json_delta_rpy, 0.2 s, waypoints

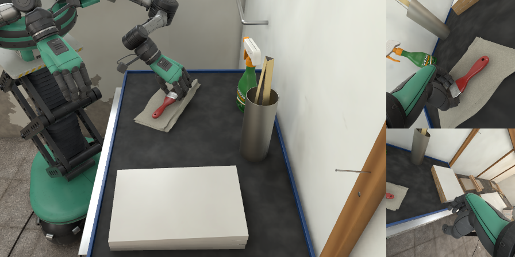R 517 -131 210, 0 0 -100, 100 0 0, 40, tips 15 19 124, 21 75 126, 4 75 125, -13 75 121, -28 77 109. L 523 187 20, 0 26 -97, -98 -17 -5, 36, tips 15 -16 124, 21 -68 126, 4 -66 126, -13 -59 122, -28 -82 109. Camera 1230 -458 761, -51 53 -68, 72 70 0

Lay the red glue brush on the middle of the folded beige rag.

{"right": {"position": {"x": 0.1, "y": 0.8, "z": -0.6}, "grip": 0.43, "thumb": {"thumb_x": 0.0, "thumb_y": 0.1, "thumb_z": 0.0}, "index": {"index_x": 0.1, "index_y": 0.5, "index_z": 0.1}, "middle": {"middle_x": 0.0, "middle_y": 0.1, "middle_z": -0.4}, "ring": {"ring_x": 0.0, "ring_y": -0.3, "ring_z": 0.1}, "little": {"little_x": -0.1, "little_y": -0.9, "little_z": 0.3}}, "left": {"position": {"x": 0.0, "y": 0.0, "z": 0.9}, "thumb": {"thumb_x": 0.0, "thumb_y": -1.5, "thumb_z": 0.0}, "index": {"index_x": 0.0, "index_y": -7.6, "index_z": 0.0}, "middle": {"middle_x": 0.0, "middle_y": -9.5, "middle_z": 0.0}, "ring": {"ring_x": 0.0, "ring_y": -14.7, "ring_z": 1.0}, "little": {"little_x": 0.0, "little_y": -2.0, "little_z": 0.0}}}
